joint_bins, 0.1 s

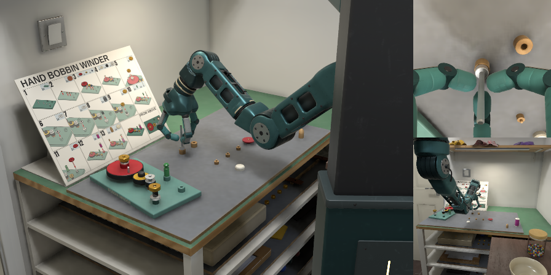R joints -48 40 85 23 -90 151, 410 427 47, 0 0 -100, -10 -100 0, 13, tips 0 -16 135, 12 7 135, -12 7 135. Torso joints 614. Base. Camera -954 266 664, 91 6 -40, 6 -100 -2

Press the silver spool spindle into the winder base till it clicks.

128 127 127 128 130 127 33 128 128 128 128 128 128 128 128 128 128 128 128 128
